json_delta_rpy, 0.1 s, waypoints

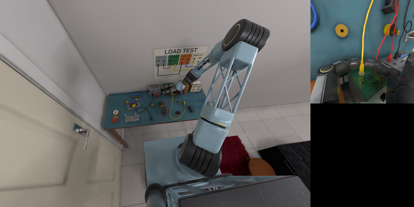R 652 -69 829, -1 55 -84, 1 84 55, 5, tips 0 -16 157, 30 125 156, 0 12 159, -30 125 157. Camera 11 194 1665, 55 -8 -83, -15 -99 0

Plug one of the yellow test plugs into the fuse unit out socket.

{"arm": {"position": {"x": 11.9, "y": -0.1, "z": 1.2}, "rotation": {"roll": -0.1, "pitch": -0.2, "yaw": -0.5}, "grip": 0.00, "thumb": {"thumb_x": 0.0, "thumb_y": 12.5, "thumb_z": -7.7}, "index": {"index_x": 0.0, "index_y": 0.4, "index_z": -0.1}, "middle": {"middle_x": 0.0, "middle_y": -22.4, "middle_z": -14.2}, "ring": {"ring_x": 0.0, "ring_y": 1.3, "ring_z": -1.2}}}
